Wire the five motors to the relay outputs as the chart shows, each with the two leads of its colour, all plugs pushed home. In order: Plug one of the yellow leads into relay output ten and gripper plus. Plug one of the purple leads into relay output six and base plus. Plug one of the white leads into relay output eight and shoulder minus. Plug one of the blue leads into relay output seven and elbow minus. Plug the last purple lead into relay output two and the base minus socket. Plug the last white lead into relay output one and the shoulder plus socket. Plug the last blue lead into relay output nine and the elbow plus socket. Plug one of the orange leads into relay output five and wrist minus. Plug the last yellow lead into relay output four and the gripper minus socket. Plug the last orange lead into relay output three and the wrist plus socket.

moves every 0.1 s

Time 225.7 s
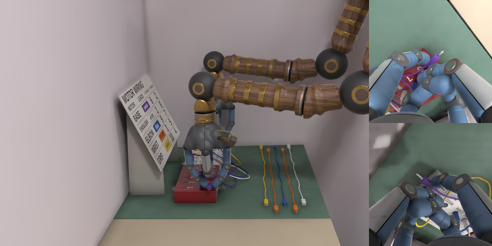C515 R525632703501600500488500401000t500517650i514500678m500476612r487500678e625565673 L510632585501600499488499401000t500483652i515500679m500524612r488500678e608565547

hold
hold
L501500499
R501500500 L501501499
R501505501 L501506499
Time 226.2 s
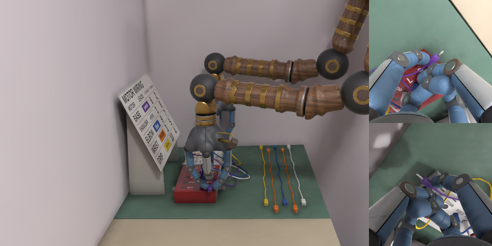C515 R525634703500600500488500401000t500518650i514500678m500476612r487500678e625565672 L511634585500600500488500401000t500483652i515500679m500524612r488500678e608565547

R501510502 L501510499
R501509502 L501509499
R501506502 L501506498
R502506501 L501506497
R502506501 L501507497
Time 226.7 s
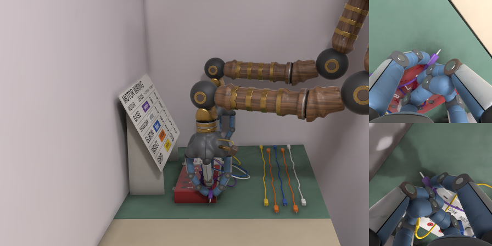C515 R525639704500600500488500401000t500517650i514500678m500476612r487500678e625565673 L511639584500600500488500401000t500483652i515500679m500524612r488500678e608565547

R501506500 L500507498
R501504500 L500505498
R501498500 L501499498
R501492500 L502491499
R501484498 L501483501
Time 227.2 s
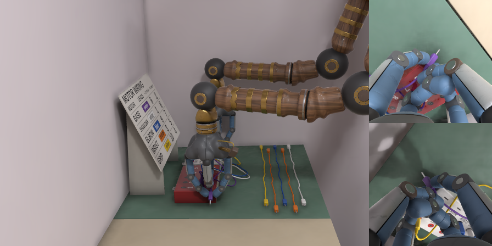C515 R525639704500600500488500401000t500518650i514500678m500476612r487500678e625565673 L511639583500600500488500401000t500483653i515500679m500524612r488500678e609565547

R501476495 L502477504501499500500
R502465488497504502500 L504470508505494501500
R503457482494508503500 L506466511509489502500
R503456477493510504500 L507464512510487503500
R500461474492512504500 L507465512510486502500
